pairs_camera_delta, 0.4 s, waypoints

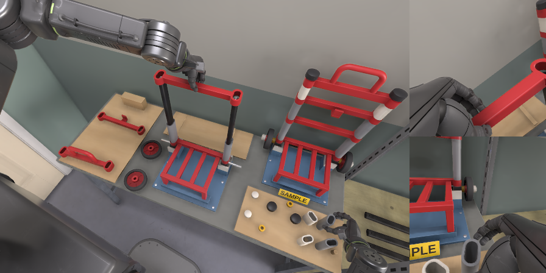R 445 299 769, -32 8 94, 82 -47 32, 53, tips 13 7 104, 19 72 106, 5 73 105, -8 34 56, -18 33 51. L -21 -147 624, 11 61 78, -36 76 -54, 14, tips 13 -24 104, 20 -51 105, 5 -51 105, -9 -36 47, -18 -35 43. Base. Camera 890, 0 -56 -83

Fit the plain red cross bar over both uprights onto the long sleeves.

R: position x=-1 y=+1 z=+2 rotation rx=-0.1 ry=+0.1 rz=+0.0 thumb thumb_x=+0 thumb_y=+0 thumb_z=+0 index index_x=+0 index_y=+0 index_z=+0 middle middle_x=+0 middle_y=+0 middle_z=+0 ring ring_x=+0 ring_y=+0 ring_z=-1 little little_x=+0 little_y=+0 little_z=-1 | L: position x=+1 y=+4 z=+5 grip=-14 thumb thumb_x=+1 thumb_y=-16 thumb_z=-5 index index_x=-1 index_y=+8 index_z=-3 middle middle_x=-1 middle_y=+8 middle_z=-4 ring ring_x=+0 ring_y=+0 ring_z=+0 little little_x=+0 little_y=+0 little_z=+0
